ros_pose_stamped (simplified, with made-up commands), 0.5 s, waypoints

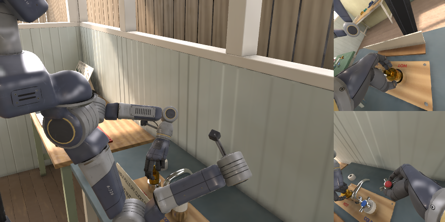R 481 -348 220, 8 71 -70, 99 -11 0, 12, tips 15 28 124, 15 64 125, 6 45 62, -10 43 55, -22 42 51. L 469 -51 92, 0 0 -100, 92 40 0, 45, tips 15 -17 124, 24 -77 125, 6 -77 125, -10 -41 58, -22 -40 53. Base. Camera -197 -841 740, 64 69 -35, 73 -68 0
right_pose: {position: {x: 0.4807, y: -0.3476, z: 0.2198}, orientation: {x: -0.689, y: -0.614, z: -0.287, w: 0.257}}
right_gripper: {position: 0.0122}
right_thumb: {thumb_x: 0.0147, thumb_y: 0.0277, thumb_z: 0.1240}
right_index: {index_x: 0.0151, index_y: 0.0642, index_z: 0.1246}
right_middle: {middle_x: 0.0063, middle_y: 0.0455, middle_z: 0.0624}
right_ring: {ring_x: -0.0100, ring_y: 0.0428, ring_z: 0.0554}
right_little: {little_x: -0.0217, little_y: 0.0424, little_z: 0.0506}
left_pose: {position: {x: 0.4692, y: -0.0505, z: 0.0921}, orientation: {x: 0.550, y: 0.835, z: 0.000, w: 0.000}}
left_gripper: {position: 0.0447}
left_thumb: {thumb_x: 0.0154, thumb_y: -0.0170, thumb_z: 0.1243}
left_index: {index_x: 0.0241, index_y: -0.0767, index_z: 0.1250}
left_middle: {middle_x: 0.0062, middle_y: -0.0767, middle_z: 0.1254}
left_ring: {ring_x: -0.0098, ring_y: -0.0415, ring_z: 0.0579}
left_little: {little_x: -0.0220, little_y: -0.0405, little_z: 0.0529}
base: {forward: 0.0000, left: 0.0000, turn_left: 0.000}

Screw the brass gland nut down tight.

right_pose: {position: {x: 0.4806, y: -0.3473, z: 0.2202}, orientation: {x: -0.689, y: -0.614, z: -0.287, w: 0.257}}
right_gripper: {position: 0.0002}
right_thumb: {thumb_x: 0.0203, thumb_y: 0.0659, thumb_z: 0.1068}
right_index: {index_x: 0.0234, index_y: 0.0273, index_z: 0.1047}
right_middle: {middle_x: 0.0063, middle_y: 0.0457, middle_z: 0.0620}
right_ring: {ring_x: -0.0103, ring_y: 0.0423, ring_z: 0.0549}
right_little: {little_x: -0.0218, little_y: 0.0426, little_z: 0.0506}
left_pose: {position: {x: 0.4694, y: -0.0497, z: 0.0918}, orientation: {x: 0.399, y: 0.917, z: 0.000, w: 0.002}}
left_gripper: {position: 0.0462}
left_thumb: {thumb_x: 0.0155, thumb_y: -0.0165, thumb_z: 0.1243}
left_index: {index_x: 0.0241, index_y: -0.0771, index_z: 0.1250}
left_middle: {middle_x: 0.0062, middle_y: -0.0775, middle_z: 0.1254}
left_ring: {ring_x: -0.0097, ring_y: -0.0405, ring_z: 0.0652}
left_little: {little_x: -0.0213, little_y: -0.0392, little_z: 0.0589}
base: {forward: 0.0002, left: -0.0001, turn_left: 0.001}
